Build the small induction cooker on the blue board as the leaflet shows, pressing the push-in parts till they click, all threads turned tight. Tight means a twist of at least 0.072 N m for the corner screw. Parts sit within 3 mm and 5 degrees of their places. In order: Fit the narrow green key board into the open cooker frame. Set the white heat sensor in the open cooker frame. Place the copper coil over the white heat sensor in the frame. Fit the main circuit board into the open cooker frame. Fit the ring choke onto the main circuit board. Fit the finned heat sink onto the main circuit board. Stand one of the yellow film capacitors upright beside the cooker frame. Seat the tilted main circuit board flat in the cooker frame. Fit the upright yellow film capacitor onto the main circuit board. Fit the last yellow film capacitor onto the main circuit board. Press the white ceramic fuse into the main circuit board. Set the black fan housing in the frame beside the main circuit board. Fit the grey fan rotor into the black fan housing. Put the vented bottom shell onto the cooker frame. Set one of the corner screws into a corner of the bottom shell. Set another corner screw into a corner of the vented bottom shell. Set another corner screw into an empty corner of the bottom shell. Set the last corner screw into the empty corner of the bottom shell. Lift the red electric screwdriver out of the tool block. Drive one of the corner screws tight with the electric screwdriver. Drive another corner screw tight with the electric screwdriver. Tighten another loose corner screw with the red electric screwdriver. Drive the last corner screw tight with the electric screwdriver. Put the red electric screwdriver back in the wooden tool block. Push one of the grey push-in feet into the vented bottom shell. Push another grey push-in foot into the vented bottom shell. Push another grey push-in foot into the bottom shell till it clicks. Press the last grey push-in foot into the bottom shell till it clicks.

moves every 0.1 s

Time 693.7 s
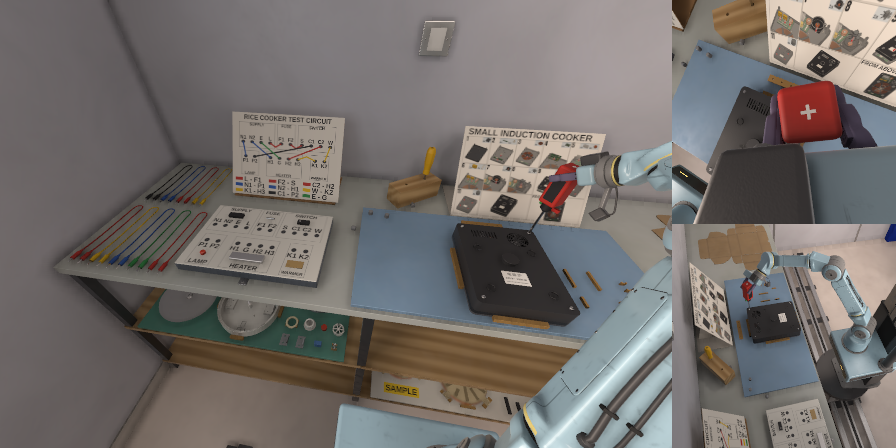C542 R636589390468559574592500539042e600544292

R501499500
R501497499500500499500
R500494499
R500492499
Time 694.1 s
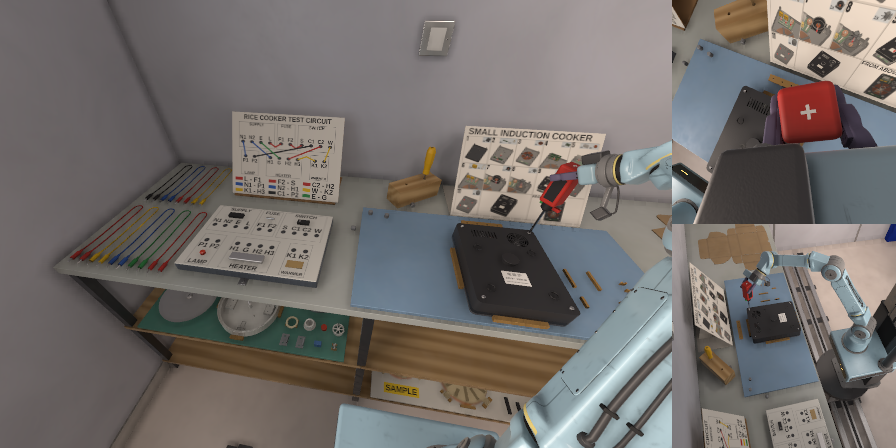C542 R636588390468560574592500539042e600544292

R497493502
R486494511
R473494522
R461496533500499500500
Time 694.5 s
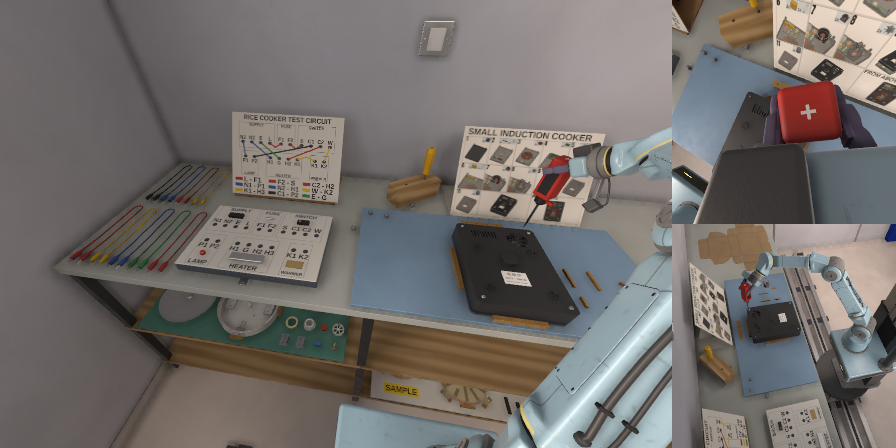C542 R630586395468560574592500540042e597543294

R455499538
R451500540
R450499541500499499500
R451499541
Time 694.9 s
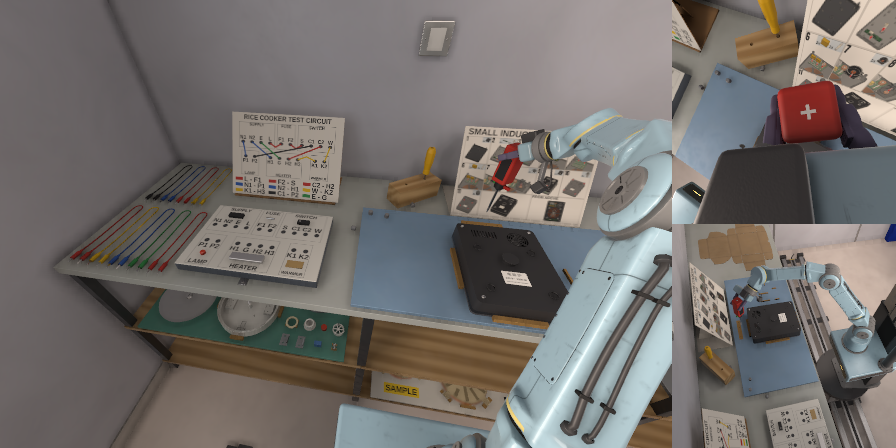C542 R609585413467560573591500541042e589545304

R452500540
R451499540
R452499540
R451499541500499500500
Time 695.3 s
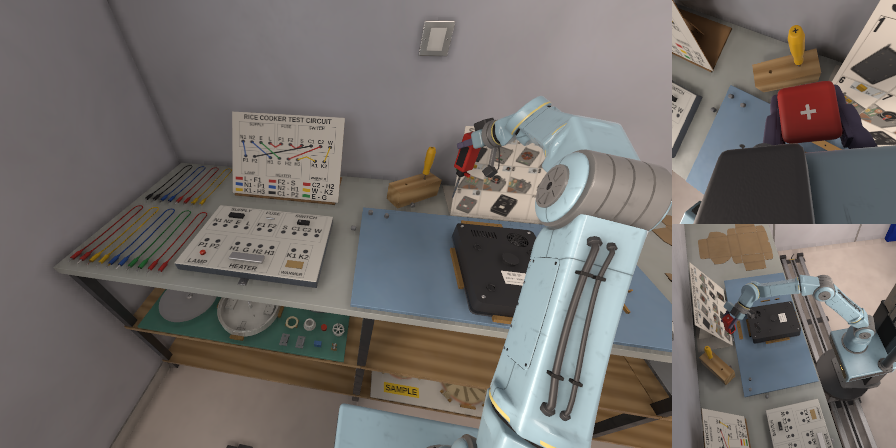C542 R588585431467560573591500541042e579551316

R451500540
R456500537
R460499533
R466500529501499500500
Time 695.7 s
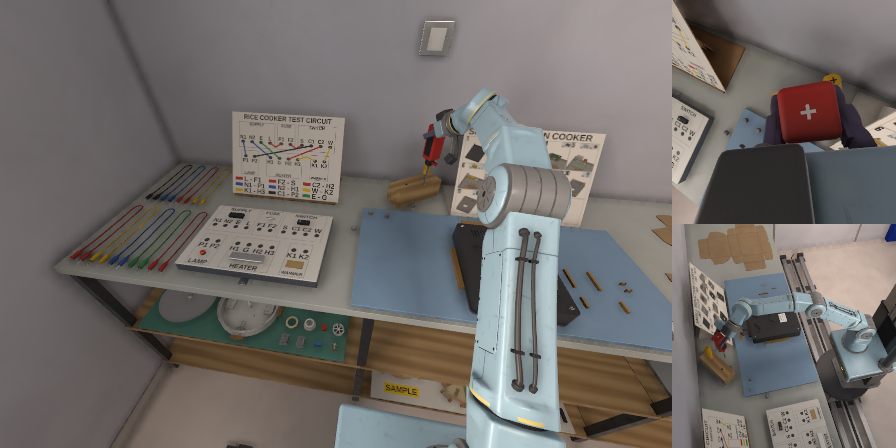C542 R568586447466560572591500542042e569563331

R471502525
R480503517
R491500507
hold
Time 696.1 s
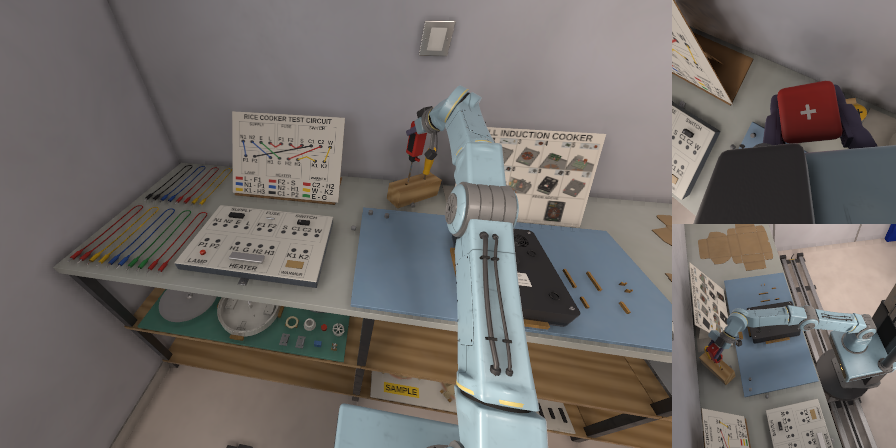C542 R559587455465560572590500543042e565576340

hold
hold
R500500499
R498501498
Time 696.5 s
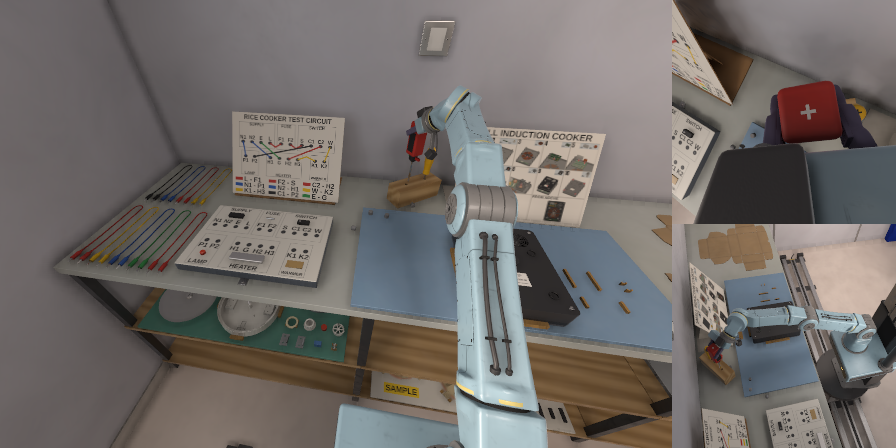C542 R559587455465560572590500543042e565576340

R496501496
R497502496
R499503498
R500504500
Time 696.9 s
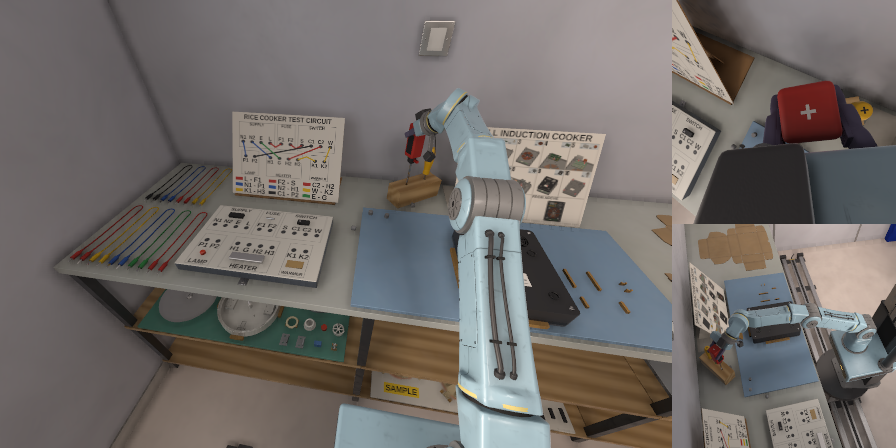C542 R558588454465560572590500543042e564571337

R500504500
R500503499
hold
R500499500500500499500
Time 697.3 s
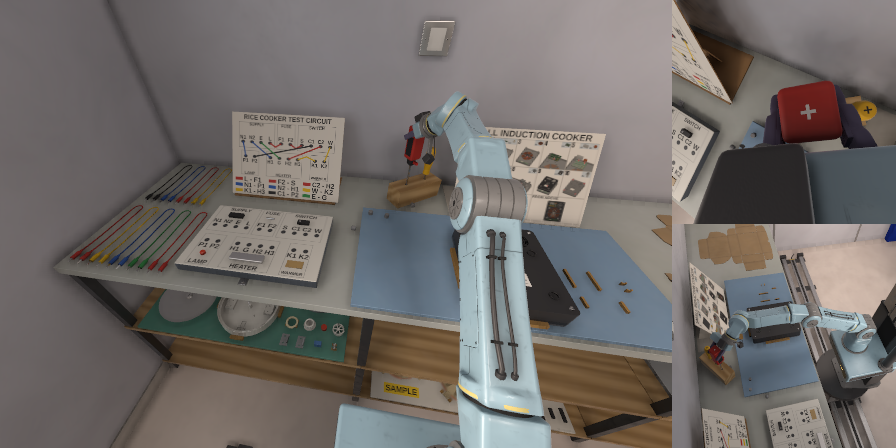C542 R558590454465560572590500543042e564571337

hold
hold
R501501499
R501508499
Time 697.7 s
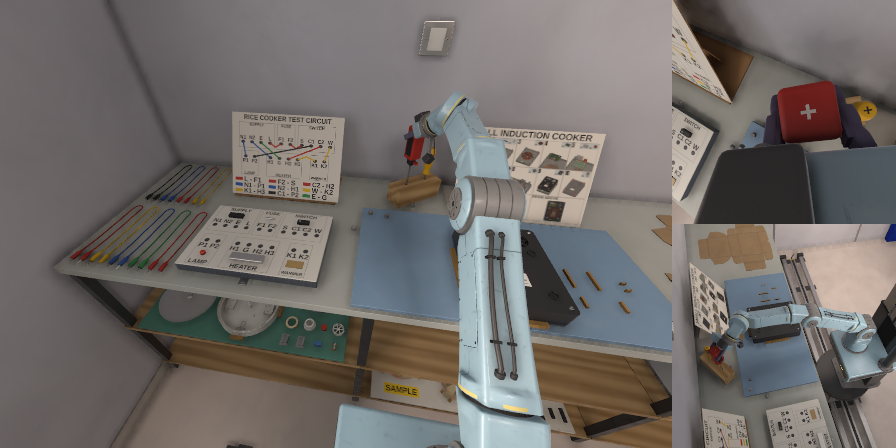C542 R558590454465560572590500543042e564571337

R501517499
R500523499501499500500
R500525499
R501521500
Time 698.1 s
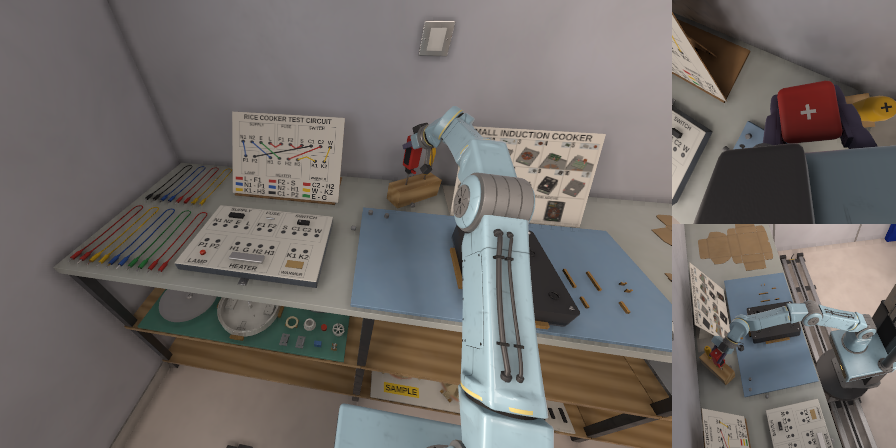C542 R558599454465559572590500544042e566569336

R501517500
R501508499
hold
R500499500
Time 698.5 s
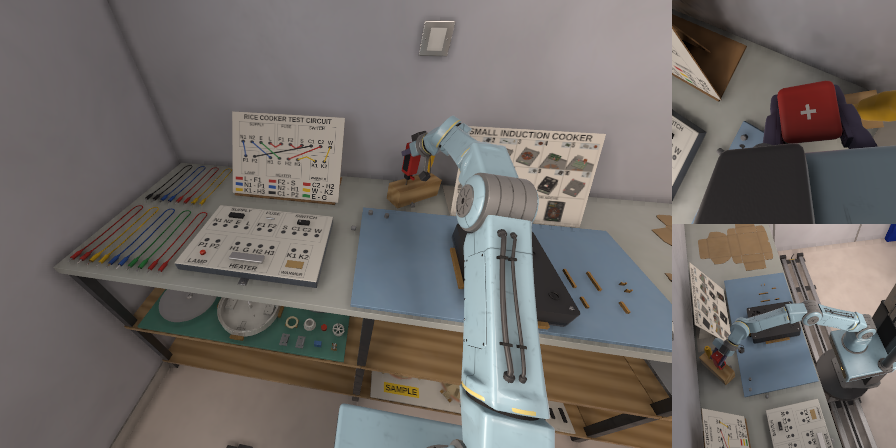C542 R558604453464559572590501544042e567569336

hold
R500500500500500500513
hold
hold
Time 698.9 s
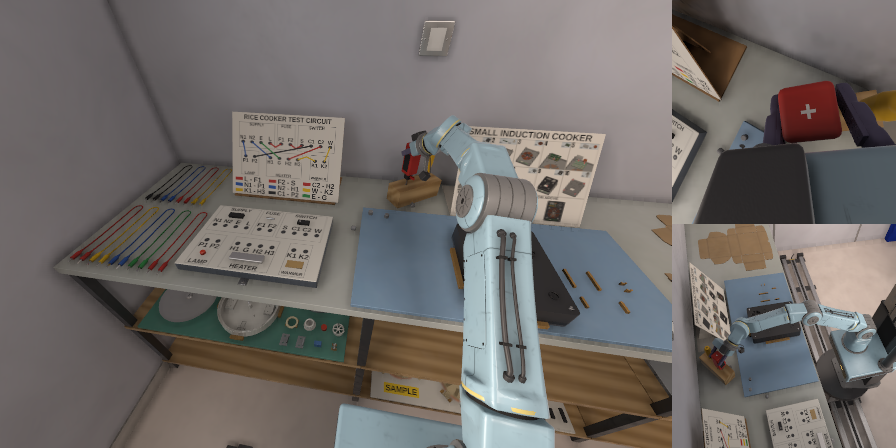C542 R558604454464559572590501544055e567569336

hold
hold
R499501499
R498499497
R501493491
